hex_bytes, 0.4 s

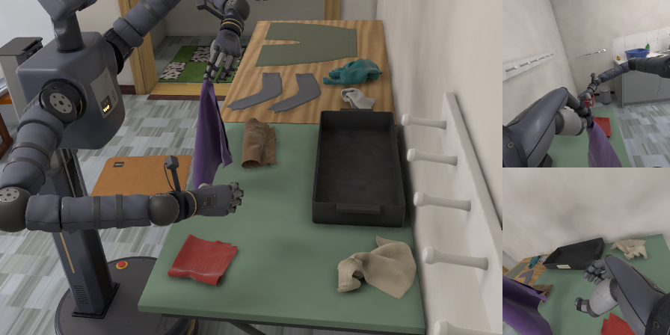R -124 792 1110, 5 44 90, 100 0 -6, 41, tips 15 19 124, 21 75 125, 4 75 125, -13 75 121, -27 77 109. L -150 596 1360, -44 83 -33, -15 30 94, 0, tips 14 -45 124, 22 -52 126, 7 -53 126, -13 -47 122, -27 -49 110. Base. Camera 1019, -3 55 83, 100 6 0

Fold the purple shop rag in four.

80080080080080080092380080080080080080080080080080080080080080080077A7E87C293E71A587FFB800800800800800800800800800800800800800800800800800800
